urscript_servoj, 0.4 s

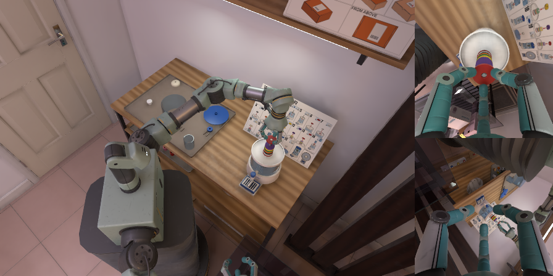R joints 59 79 -41 119 -75 91 103, 355 -250 298, -1 77 -64, -1 64 77, 40, tips 0 -28 147, 24 14 147, -24 14 147. L joints 106 35 -94 68 -119 121 36, 594 263 286, 0 -5 -100, 72 70 -4, 32, tips 0 23 147, 22 -12 147, -20 -12 147. Torso joints 343. Base. Camera 254 -421 1268, 4 59 -81, 100 -9 -2
servoj([1.0258, 1.3723, -0.7083, 2.0842, -1.3037, 1.5889, 1.7997]) # right
rq_move(183) # right
set_thumb([0.000, -0.028, 0.147]) # right
set_index([0.024, 0.014, 0.147]) # right
set_middle([-0.024, 0.014, 0.147]) # right
servoj([1.8483, 0.6145, -1.6343, 1.1904, -2.0778, 2.1144, 0.6355]) # left
rq_move(198) # left
set_thumb([0.000, 0.023, 0.147]) # left
set_index([0.022, -0.012, 0.147]) # left
set_middle([-0.020, -0.012, 0.147]) # left
set_torso([0.343])
set_base([0.000, 0.000, 0.0000])

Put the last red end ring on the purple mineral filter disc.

set_thumb([0.000, -0.029, 0.147]) # right
set_middle([-0.025, 0.014, 0.147]) # right
servoj([1.7756, 0.6376, -1.6106, 1.2394, -2.0847, 2.0462, 0.6956]) # left
rq_move(225) # left
set_thumb([0.000, 0.014, 0.143]) # left
set_index([0.009, -0.006, 0.142]) # left
set_middle([-0.009, -0.005, 0.141]) # left
set_base([0.000, 0.000, -0.0003])
